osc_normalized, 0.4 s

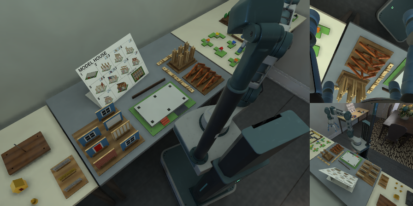R 314 -361 1122, 0 0 -100, 0 100 0, 160, tips 0 -93 158, 93 0 158, 0 93 158, -93 0 158. Base. Camera -266 475 1819, 52 -22 -82, -39 -92 0

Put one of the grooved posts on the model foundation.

[-0.007, -0.002, 0.000, 0.000, 0.000, 0.000, -1.00, 0.000, 0.000, 0.000, 0.000, 0.000, 0.000, 0.000, 0.000, 0.000, 0.000, 0.000, 0.000, 0.000, 0.000, 0.323]
